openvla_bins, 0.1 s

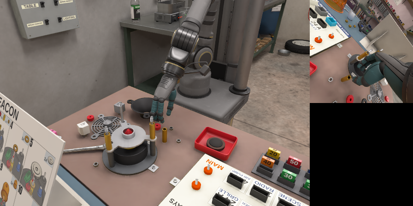R 27 36 652, 2 85 52, -64 41 -65, 27, tips 13 20 104, 20 59 105, 6 59 105. Base. Camera 470, -2 -85 -52

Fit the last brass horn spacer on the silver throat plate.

128 131 130 128 128 128 84 128 128 128 128 128 128 128 128 128 128 128 128
